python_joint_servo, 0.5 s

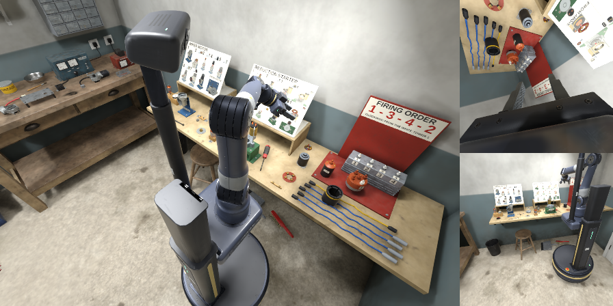R joints -25 -1 102 -53 63 -88, 455 11 1225, 61 -50 -61, 70 71 11, 51. Torso joints 537. Base. Camera -294 -293 1771, 52 45 -73, 66 -75 0
arm.servo_j([-0.442, -0.022, 1.786, -0.931, 1.105, -1.543])
arm.gripper.move(0.051)
torso.move(0.537)
base.move(0.000, 0.000, 0.000)

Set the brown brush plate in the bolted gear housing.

arm.servo_j([-0.082, 0.316, 1.523, -0.473, 0.927, -1.823])
arm.gripper.move(0.027)
